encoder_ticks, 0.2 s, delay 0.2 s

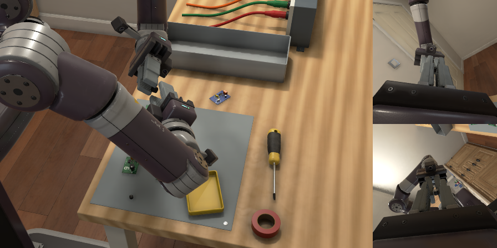R joints -10 37 45 62 -108 -90 -21, 407 90 288, -41 89 -17, -46 -37 -80, 24. L joints 26 41 33 109 -101 -98 122, 376 100 303, 25 -96 15, -53 -26 -80, 11. Torso joints 792. Camera 621 -531 890, -18 67 -72, 97 24 -2
1932,2471,2558,2757,823,1022,1814,24,2340,2518,2419,3291,894,935,3440,11,792

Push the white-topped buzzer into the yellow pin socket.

1930,2469,2559,2759,824,1024,1815,0,2340,2518,2419,3291,894,935,3440,8,792
